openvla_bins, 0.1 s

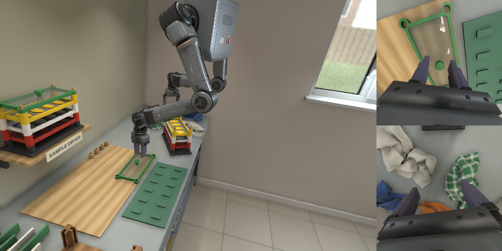R -132 -158 1624, -11 90 42, -89 10 -44, 94. L -264 150 1171, -10 90 43, 77 34 -54, 44. Base. Camera 1546, 11 -90 -43

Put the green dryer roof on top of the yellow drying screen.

128 128 128 128 128 128 255 126 132 124 127 132 130 118 128 128 128
